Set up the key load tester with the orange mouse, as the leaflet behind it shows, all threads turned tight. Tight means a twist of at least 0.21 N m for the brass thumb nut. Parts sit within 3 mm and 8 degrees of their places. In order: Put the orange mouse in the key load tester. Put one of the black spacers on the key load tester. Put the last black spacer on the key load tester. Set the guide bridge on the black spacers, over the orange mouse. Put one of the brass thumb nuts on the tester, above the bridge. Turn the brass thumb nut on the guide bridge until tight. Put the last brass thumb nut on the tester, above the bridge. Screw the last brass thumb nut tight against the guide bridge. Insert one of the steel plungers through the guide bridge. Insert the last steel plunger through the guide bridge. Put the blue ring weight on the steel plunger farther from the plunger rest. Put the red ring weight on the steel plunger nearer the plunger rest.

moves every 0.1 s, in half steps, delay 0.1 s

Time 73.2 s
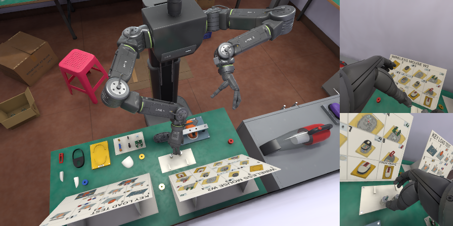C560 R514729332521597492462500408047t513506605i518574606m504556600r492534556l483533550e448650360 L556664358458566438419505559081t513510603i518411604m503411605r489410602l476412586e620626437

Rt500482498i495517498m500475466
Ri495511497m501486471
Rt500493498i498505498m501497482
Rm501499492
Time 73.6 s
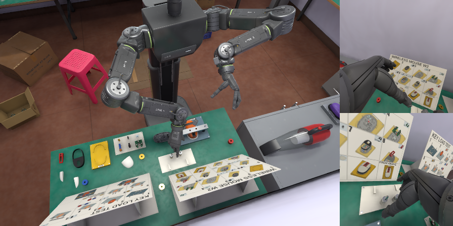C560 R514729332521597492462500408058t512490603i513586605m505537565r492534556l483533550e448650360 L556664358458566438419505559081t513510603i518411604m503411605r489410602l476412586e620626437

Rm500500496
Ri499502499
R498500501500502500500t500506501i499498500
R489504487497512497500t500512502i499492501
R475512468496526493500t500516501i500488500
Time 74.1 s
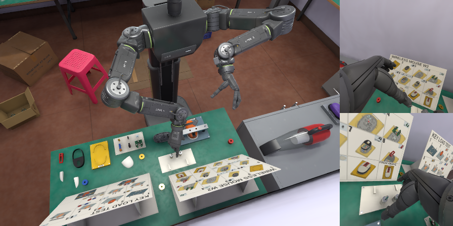C560 R514729332521597491461500408055t513492604i513584605m505536563r492534556l483533550e448651360 L556664358458566438419505559081t513510603i518411604m503411605r489410602l476412586e620626437

R465518454493536490500t500513500
R460520447493540490500t500509500
R460520447491540490500e503520501
R461520449491540490500i500499500e506520500
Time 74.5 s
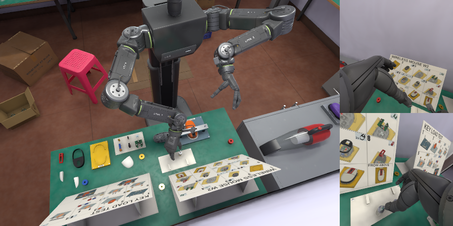C560 R508733323524596483441500419034t513507604i513573605m505536563r492534556l483533550e447655360 L556664358458566438419505559081t513510603i518411604m503411605r489410602l476412586e620625437

R463520449491538490500t500508499i500492500m500500499r500500499e504518501
R463522449491538490500t500499500i500498500m500501500
R462518447489540491500t501509499i501490499m500500499l500500499
R461520449487540493500t500497500i500501500m500500501l499500500
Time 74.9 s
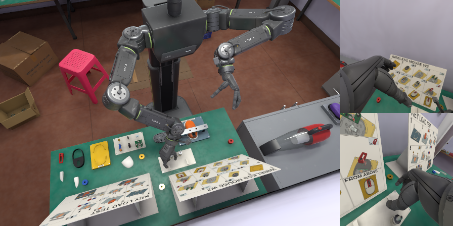C560 R501737312524593471423500436029t513511604i513569605m505537562r492534555l483533550e448659360 L556664358458566438419505559081t513510603i518411604m503411605r489410602l476412586e620626437

R461520449487540493500
R464520451487540493500l500500501
R463520449487540493500
R464520451488538495500
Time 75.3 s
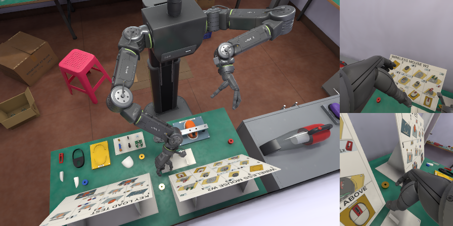C560 R494741302519589459409500458030t513510604i513569605m505537563r492534555l482533550e451665361 L556664358458566438419505559081t513510603i518411604m503411605r489410602l476412586e620626437

R474514464491528497500e530520503
Re521508500
hold
hold
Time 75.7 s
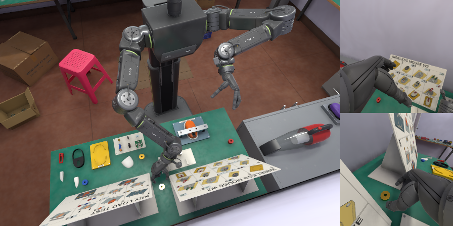C560 R490743296514587453404500472031t512509604i513569605m505537563r492534555l482533550e455667361 L556665358458566438419505559081t513510603i518411604m503411605r489410602l476412586e620626437

hold
R499520490
R500540479
R502548474
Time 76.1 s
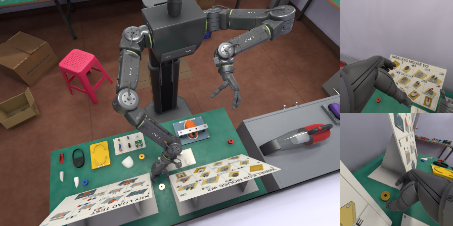C560 R490745294514587452404500472031t512509604i513569605m505537563r492534555l482533550e457670361 L556664358458566438419505559081t513510603i518411604m503411605r489410602l476412586e620626437

R504542478
R504530486
R504518492
R501508497
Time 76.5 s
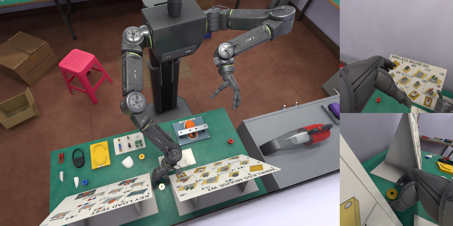C560 R490753290513587453404500472031t512509604i513569605m505537563r492534555l482533550e463675363 L556664358458566438419505559081t513510603i518411604m503411605r489410602l476412586e620626437

R502504499
hold
hold
R499498503
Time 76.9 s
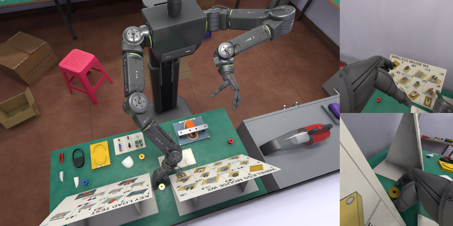C560 R491754290514587452404500472031t512509604i513569605m505537563r492534555l482533550e464676363 L556664358458566438419505559081t513510603i518411604m503411605r489410602l476412586e620626437

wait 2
Rt500506500i500495500
hold
Ri500495500
Rt500504500i500495500
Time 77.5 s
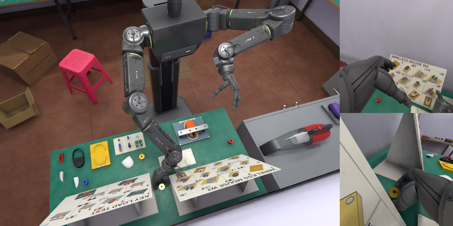C560 R491754290514587452404500472024t513514604i513565605m505537563r492534555l482533550e464676363 L556664358458566438419505559081t513510603i518411604m503411605r489410602l476412586e620626437

Rt500504500i500495500
Ri500495500
Rt500504500i500495500
Rt500504500i500495500
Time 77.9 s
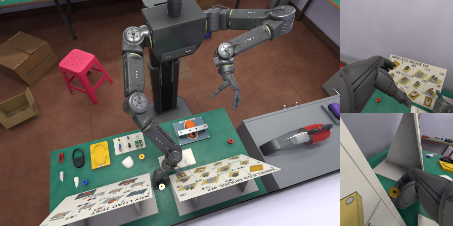C560 R491754290514587452404500472018t513518604i513560605m505537563r492534555l482533550e464676363 L556664358458566438419505559081t513510603i518411604m503411605r489410602l476412586e620626437

Rt500504500i500495500
Ri500496499m500500499
Rt501511498i501489497m500500498r500501499l500500498
Rt502519495i503482494m500500497r500500497
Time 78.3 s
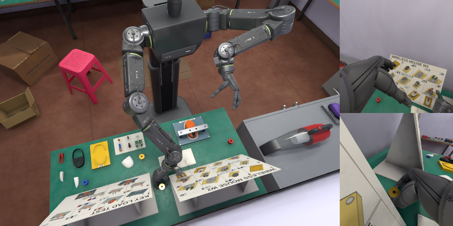C560 R491754290514587452404500472015t513519605i513557605m505537562r492534555l482533550e464676363 L556664358458566438419505559081t513510603i518411604m503411605r489410602l476412586e620626437

R498488507t502521493i503481493m500500497l501500498
R495472516t502522493i503479493m500500497r500500498l501500498
R490450528t502521494m500500497r500500498e458458488
R487428540t502520494r500500498l500500498e445442486
